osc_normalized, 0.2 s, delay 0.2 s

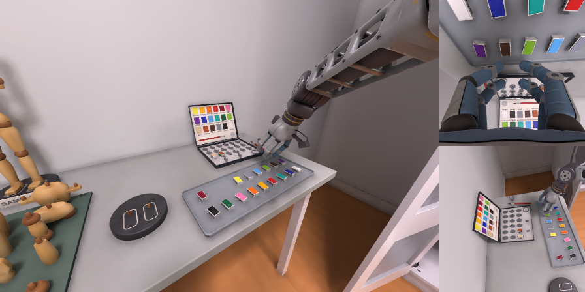R 834 199 58, 27 33 -90, -75 66 1, 25, tips 18 -21 147, 18 21 147, -18 20 147, -18 -20 147. Base. Head 18 24. Camera 300 219 303, 87 29 -40, 31 -95 0

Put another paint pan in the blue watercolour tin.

[0.003, -0.003, 0.001, 0.004, -0.003, -0.008, 0.59, 0.000, 0.000, 0.000, 0.000, 0.000, 0.000, 0.000, 0.000, 0.000, 0.000, 0.000, 0.000, 0.000, 0.000, 0.000, 0.000, 0.000]
